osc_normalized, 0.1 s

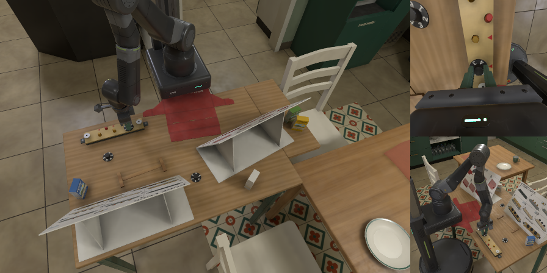R 254 -312 840, 0 0 -100, -100 0 0, 21. Base. Camera 967 -253 1770, -49 23 -84, 36 93 4

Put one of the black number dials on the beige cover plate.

[-0.004, -0.002, -0.005, 0.000, 0.000, 0.000, 0.38, 0.000, 0.000, 0.000]
